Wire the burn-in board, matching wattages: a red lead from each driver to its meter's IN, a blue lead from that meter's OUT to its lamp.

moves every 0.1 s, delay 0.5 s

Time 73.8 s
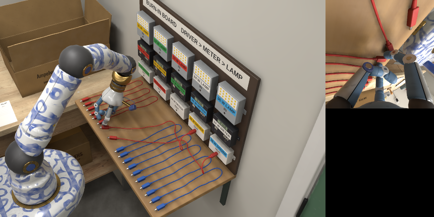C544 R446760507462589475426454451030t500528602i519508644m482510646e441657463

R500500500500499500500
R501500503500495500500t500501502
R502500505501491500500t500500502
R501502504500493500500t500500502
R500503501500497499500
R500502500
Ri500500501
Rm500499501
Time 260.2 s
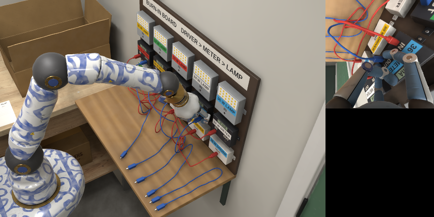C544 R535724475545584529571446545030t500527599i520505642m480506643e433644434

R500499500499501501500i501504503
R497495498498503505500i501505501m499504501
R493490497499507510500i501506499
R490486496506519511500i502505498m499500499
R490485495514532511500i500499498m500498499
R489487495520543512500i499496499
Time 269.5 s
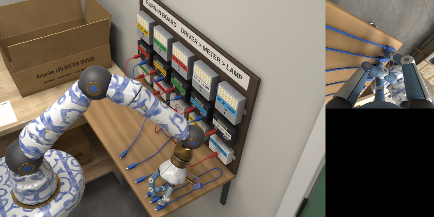C544 R503760419462589475425454452029t500528602i516509646m483510646e458664447

Ri487493492m513493492
Ri486496492m515496492
Ri485498492m515498492
Rt500500497i485500492
hold
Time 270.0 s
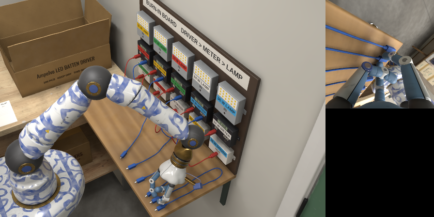C544 R503760419462589475425455452021t500528602i512506646m487507646e457663447

hold
hold
R500493500501498500500
R501485500503495500500
R502476501508488500500
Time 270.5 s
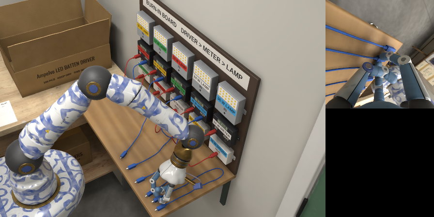C544 R503760419462589475425455452018t500528601i511502643m488503643e457663447

R505470503512479499500
R508467504517467497500
R511467506521457496500
R513468507520452495500
R516470508518451493500
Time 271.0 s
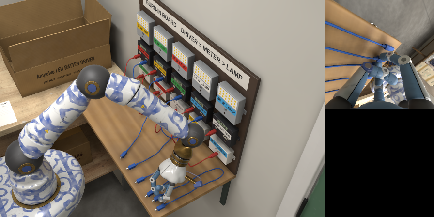C544 R503757419463590475427456449018t500528599i511502643m488503643e456662446

R517472510516451491500
R519474510514450490500
R521477511511449488500
R523479513509449487500
R524481514506450485500
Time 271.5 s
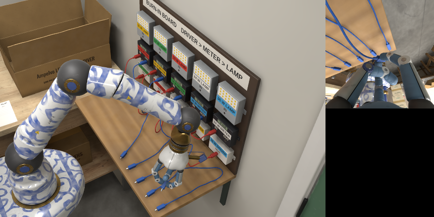C544 R508742422480597486472481406018t500528599i511502643m488503643e445651437

R525482514504450483500
R526486514501450481500
R527488515499451480500
R528492516496452478500
R528496516494453477500
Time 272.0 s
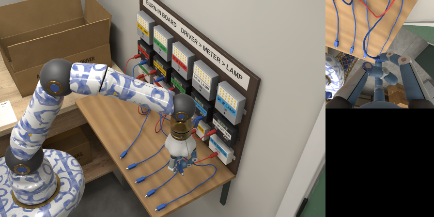C544 R518730428502600500549499413018t500528599i511503643m488503643e438646430

R528501516493458478500
R527506515493465480500
R521508512494476485500
R512507507496484490500
R505505503498492494500
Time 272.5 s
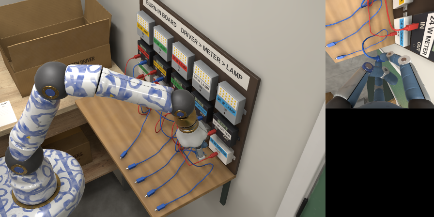C544 R532722436526595516596477482018t500528599i511503643m488503643e436646426

R501502501
hold
hold
R504499503500501500500
R508499506500502500500
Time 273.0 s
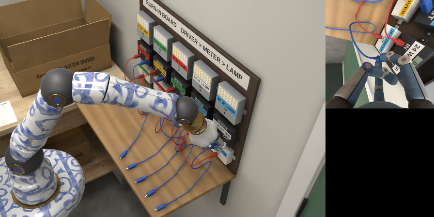C544 R546724444543586528574449544018t500528599i511503643m488503643e440648422

R510500507
R509501506499501499500
R507501505494501496500
R505500506490500493500
R505500505497500498500
